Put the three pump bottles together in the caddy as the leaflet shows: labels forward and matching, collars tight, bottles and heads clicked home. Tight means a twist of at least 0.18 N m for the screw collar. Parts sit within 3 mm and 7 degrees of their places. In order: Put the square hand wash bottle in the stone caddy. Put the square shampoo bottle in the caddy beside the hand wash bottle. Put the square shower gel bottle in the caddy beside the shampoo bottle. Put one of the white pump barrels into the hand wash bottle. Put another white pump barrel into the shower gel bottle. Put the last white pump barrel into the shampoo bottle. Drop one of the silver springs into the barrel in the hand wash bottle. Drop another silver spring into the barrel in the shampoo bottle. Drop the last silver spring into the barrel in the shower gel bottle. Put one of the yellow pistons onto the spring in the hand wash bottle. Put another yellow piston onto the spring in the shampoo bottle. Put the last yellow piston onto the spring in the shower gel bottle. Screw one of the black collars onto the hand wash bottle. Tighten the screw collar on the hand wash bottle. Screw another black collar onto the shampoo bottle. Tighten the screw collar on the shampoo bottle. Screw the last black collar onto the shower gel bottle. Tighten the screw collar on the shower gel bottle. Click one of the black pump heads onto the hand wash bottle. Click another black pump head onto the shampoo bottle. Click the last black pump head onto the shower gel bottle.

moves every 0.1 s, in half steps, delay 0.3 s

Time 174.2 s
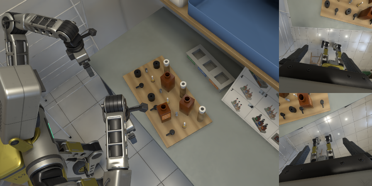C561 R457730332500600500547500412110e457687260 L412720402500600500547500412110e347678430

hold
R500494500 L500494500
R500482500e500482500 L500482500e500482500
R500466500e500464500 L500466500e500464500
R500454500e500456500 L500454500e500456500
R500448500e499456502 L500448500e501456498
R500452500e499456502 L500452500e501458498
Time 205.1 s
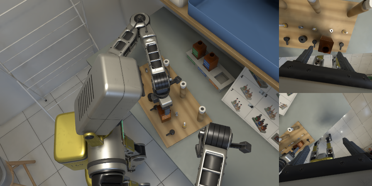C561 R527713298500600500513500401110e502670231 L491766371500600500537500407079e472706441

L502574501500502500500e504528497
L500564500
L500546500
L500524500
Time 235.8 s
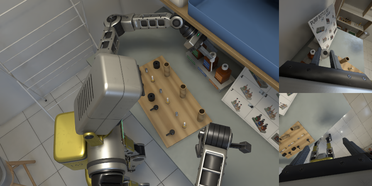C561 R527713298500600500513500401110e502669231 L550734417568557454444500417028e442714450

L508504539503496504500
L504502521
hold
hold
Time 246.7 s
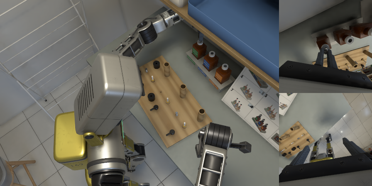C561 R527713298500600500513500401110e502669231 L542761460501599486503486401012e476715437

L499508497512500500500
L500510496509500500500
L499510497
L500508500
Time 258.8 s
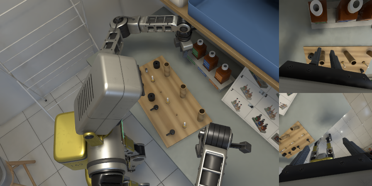C561 R527713298500600500513500401110e502669231 L515764440500600501526501403029e444715450

L387546501500502500500e414428474
L398560498
L421564497
L442560497
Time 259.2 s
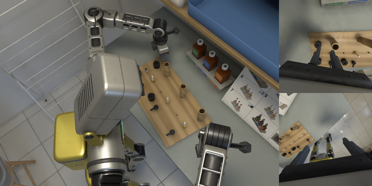C561 R527713298500600500513500401110e502669231 L489770442500600500524500403032e419698449

L467548497
L484534500
L496518500
hold
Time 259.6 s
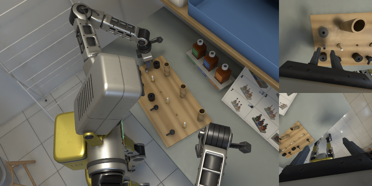C561 R527713298500600500513500401110e502669231 L471783441500600500524500403032e410689445

L500500500
hold
hold
hold
hold
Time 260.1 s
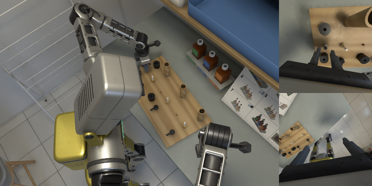C561 R527713298500600500513500401110e502669231 L469788441500600500524500403032e410690445

L502516501
L503532499
L501536498
L500528500
L500516500
hold
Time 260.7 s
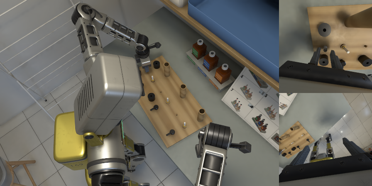C561 R527713298500600500513500401110e502669231 L469792441500600500524500403032e412692446

hold
L500500500500500500468
hold
hold
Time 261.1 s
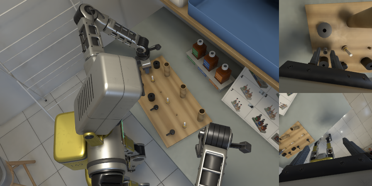C561 R527713298500600500513500401110e502669231 L469795441500600500524500403032e414693447

hold
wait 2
L500484500
L503470502
L518464508500498500500
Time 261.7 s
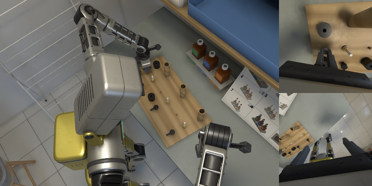C561 R527713298500600500513500401110e502669231 L469795441500600500524500403012e414693447

L537464516497494501500
L558458523496494500500
L576452524496494500500
L592448520497492498500
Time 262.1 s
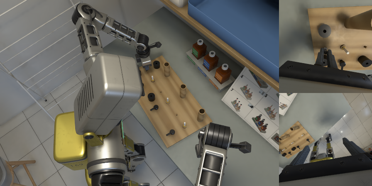C561 R527713298500600500513500401110e502669231 L471790441500600500524500403012e413692447

L605450513497490498500
L614456502495488497500
L616460490495488497500
L614464477495490497500e599558499
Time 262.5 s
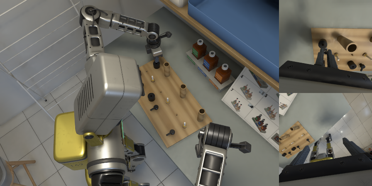C561 R527713298500600500513500401110e502669231 L486779446501600497530497405012e419698449

L614466465497490498500
L613468458497490496500
L610470452497490498500
L608470446497490498500
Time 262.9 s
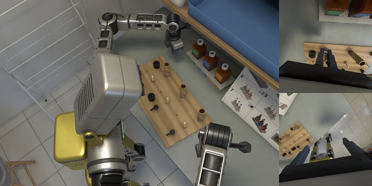C561 R527713298500600500513500401110e502669231 L511770444503600492537492408012e438713451

L608472444497490496500
L607476445496492495500
L603478448495492497500
L592484455497492498500
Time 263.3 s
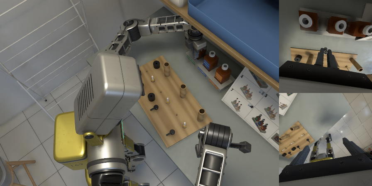C561 R527713298500600500513500401110e502669231 L536763434504599490544489411012e462720444

L577492465499492497500
L556498479500494496500
L536500488499496497500
L518500496
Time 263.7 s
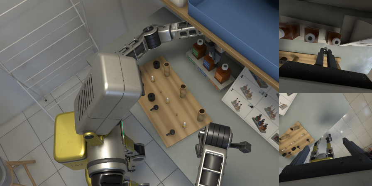C561 R527713298500600500513500401110e502669231 L558758423506599487550486414012e484718431

hold
hold
hold
hold
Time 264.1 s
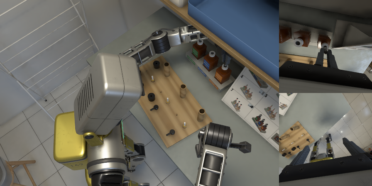C561 R527713298500600500513500401110e502669231 L567758419508599487552485416012e491716423

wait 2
L501502498
L501508498
L501510498
L500510500
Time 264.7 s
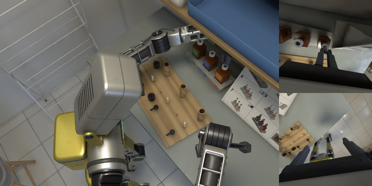C561 R527713298500600500513500401110e502669231 L567758419508599487552485416012e491716423

L500508500
L500506500
L499502502
L498502503
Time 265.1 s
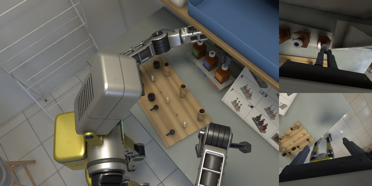C561 R527713298500600500513500401110e502669231 L567760419508599487552485416012e491717423

L498502503504500500500
L499504502507500504500
L501506498510500506500
L502508497512500507500
